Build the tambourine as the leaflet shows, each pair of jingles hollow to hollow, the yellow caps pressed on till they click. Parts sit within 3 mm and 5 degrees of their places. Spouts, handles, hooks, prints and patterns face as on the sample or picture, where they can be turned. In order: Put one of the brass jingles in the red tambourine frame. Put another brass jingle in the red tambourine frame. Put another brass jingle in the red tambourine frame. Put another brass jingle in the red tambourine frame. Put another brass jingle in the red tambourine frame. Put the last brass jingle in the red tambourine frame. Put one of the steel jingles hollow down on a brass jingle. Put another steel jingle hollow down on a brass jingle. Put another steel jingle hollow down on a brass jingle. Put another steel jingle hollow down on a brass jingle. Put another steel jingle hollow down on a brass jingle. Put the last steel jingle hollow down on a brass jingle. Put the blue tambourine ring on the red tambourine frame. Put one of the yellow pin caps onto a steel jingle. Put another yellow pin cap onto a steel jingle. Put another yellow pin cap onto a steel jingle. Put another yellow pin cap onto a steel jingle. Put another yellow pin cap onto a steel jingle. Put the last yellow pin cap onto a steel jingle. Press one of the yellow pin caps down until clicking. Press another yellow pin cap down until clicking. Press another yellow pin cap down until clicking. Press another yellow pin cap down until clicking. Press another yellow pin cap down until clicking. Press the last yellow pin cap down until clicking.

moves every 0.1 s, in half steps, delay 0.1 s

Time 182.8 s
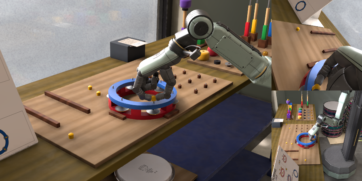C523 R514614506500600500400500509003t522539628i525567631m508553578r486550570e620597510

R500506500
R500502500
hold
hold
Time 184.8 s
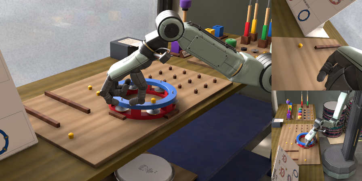C523 R491613493501600500400501506014t522533629i523580631m508552589r486548579e601591506

R408522448500496504500
R410522450498496504500
R418522453498496502500
R425520458
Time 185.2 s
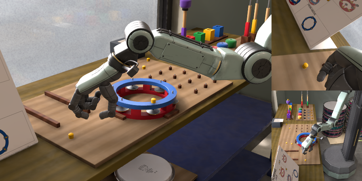C523 R471618482501600500400501503014t522533629i523580631m508553589r486549579e585582501

R434522465500498504500
R449524472
R470520481
R489510493498500502500
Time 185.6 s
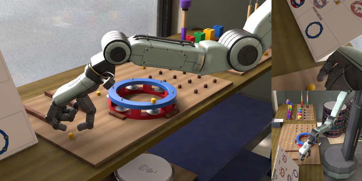C523 R458623474501600501400501502014t522533629i523580631m508553589r486549579e572571496

hold
hold
hold
R498514500t500503500i500496500
